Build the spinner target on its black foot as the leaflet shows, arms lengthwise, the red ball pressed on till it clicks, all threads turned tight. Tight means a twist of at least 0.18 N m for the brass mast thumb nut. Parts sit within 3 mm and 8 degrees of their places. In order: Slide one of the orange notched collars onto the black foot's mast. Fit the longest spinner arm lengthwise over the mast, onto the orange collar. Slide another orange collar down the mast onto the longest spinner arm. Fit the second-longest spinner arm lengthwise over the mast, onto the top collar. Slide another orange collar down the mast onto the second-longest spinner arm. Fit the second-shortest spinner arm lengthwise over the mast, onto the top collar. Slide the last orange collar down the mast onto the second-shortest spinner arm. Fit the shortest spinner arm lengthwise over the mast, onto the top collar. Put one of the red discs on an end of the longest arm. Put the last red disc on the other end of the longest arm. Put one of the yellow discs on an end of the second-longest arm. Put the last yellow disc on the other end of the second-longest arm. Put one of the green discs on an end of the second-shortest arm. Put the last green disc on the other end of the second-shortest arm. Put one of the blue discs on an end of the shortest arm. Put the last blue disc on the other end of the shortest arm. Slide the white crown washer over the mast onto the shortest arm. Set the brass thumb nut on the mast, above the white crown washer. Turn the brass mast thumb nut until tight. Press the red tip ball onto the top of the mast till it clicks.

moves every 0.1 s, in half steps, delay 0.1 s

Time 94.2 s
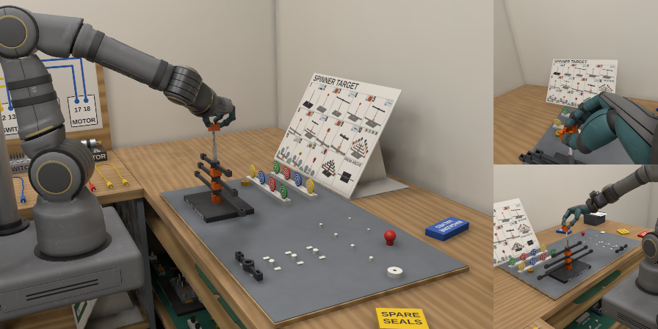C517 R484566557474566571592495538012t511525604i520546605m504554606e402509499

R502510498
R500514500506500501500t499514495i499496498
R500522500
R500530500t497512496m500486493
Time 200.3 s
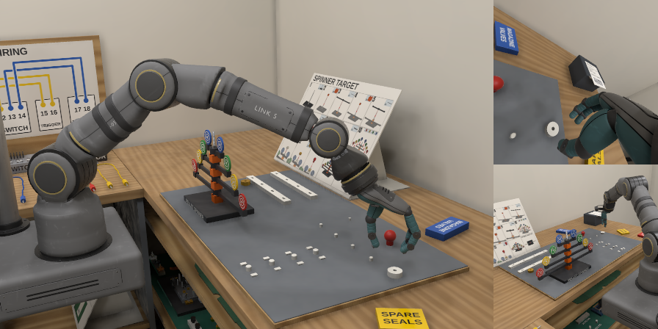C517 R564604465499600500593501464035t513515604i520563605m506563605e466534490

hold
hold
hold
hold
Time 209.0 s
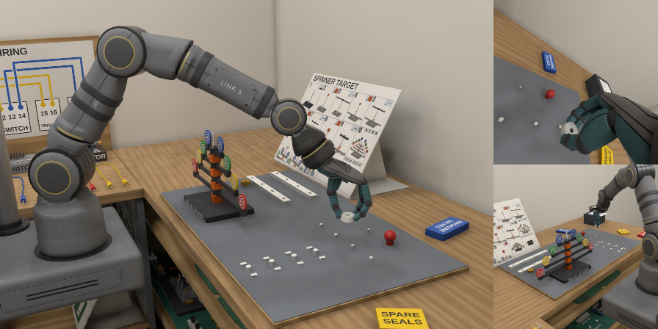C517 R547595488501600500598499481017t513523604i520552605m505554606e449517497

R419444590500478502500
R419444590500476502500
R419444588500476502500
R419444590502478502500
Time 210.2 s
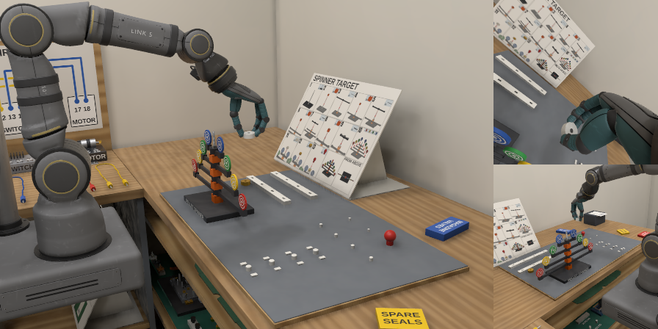C517 R502566537501600500597499524017t513523605i520552605m505554606e406508497

R416488594502478502500
R430502578502482502500
R453516554502488502500
R475520530500494502500
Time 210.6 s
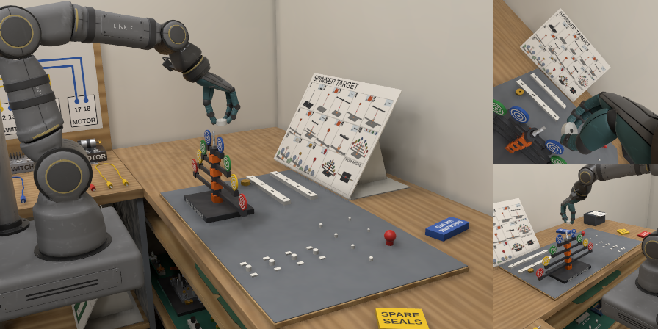C517 R487563554500600500593500537017t513523605i520552605m505554606e400509495

R491514513500496500500
hold
hold
hold
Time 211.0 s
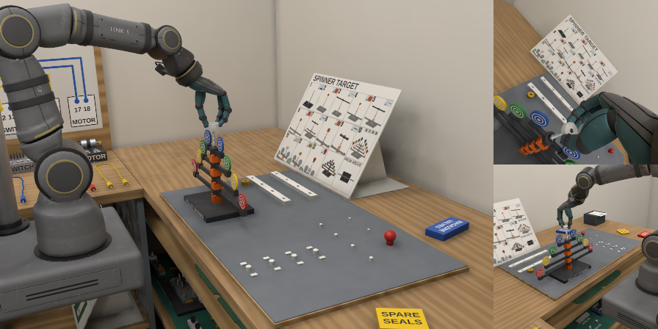C517 R483566558500600500592500540017t513523605i520552605m505554606e400509495

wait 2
R504500498
Rt500514496i500496499m500492496
hold
R502500500
hold
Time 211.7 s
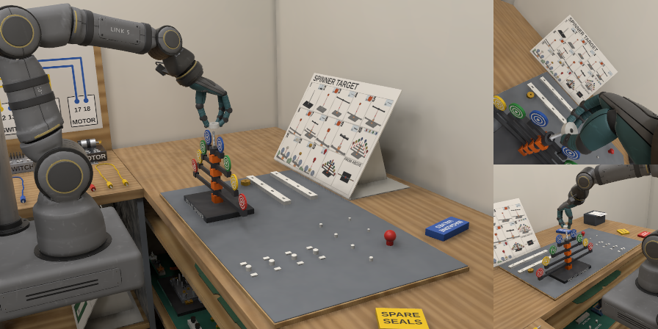C517 R483566558500600500592500540017t513523605i520552605m506554605e400509495

hold
hold
R500504500
R500506502496500500500
R498508502
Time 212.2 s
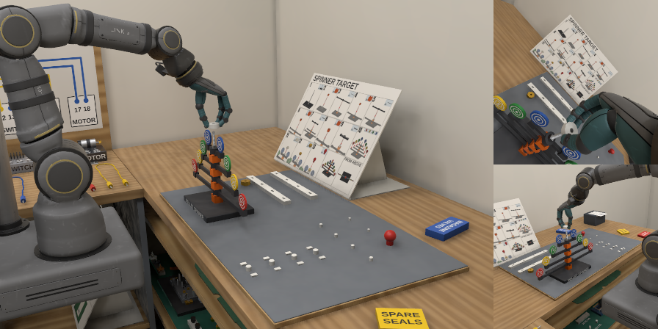C517 R483566558500600500592500540017t513523604i520552605m506554605e400509495

R498506502494500499500
R498508502
R500508500
R502510500
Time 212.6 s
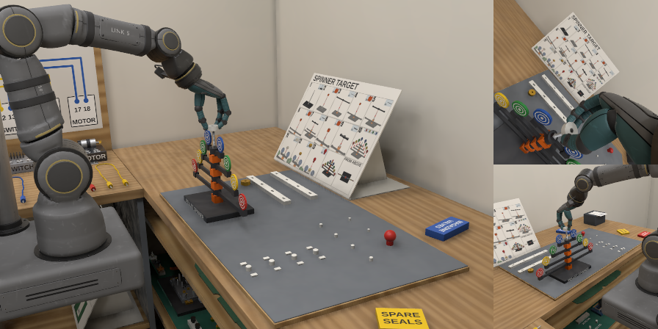C517 R482568558501600496592501540017t512523604i520552605m506554605e401509496

R502512498
R502514500
R502514498
R502512500
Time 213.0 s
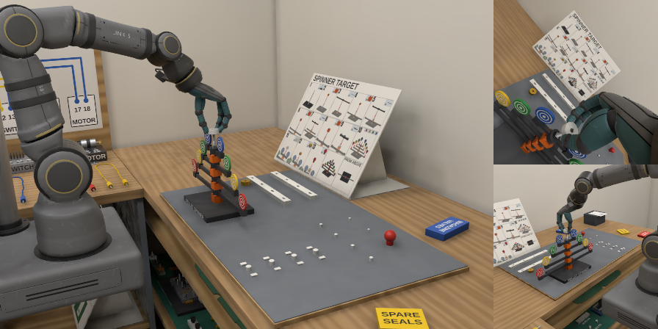C517 R483570558501600496592501540017t512523604i520552605m506554605e401509496

R500512500
R500514500
R500514500
R502514500t502513496
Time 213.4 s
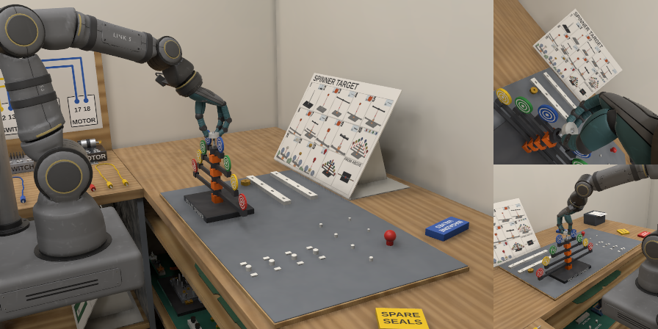C517 R483572558501600496592501540017t512523604i520552605m506555605e401509497

R502514500
R502514500
R500514500
R500514498
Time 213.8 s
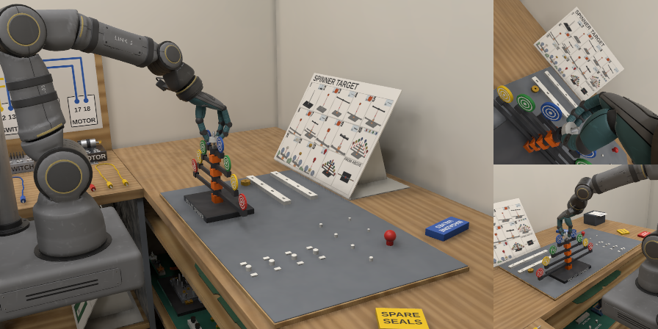C517 R483575558501600496592501540017t512524604i520552605m506555605e402509497

R500512500
hold
R502502500
hold
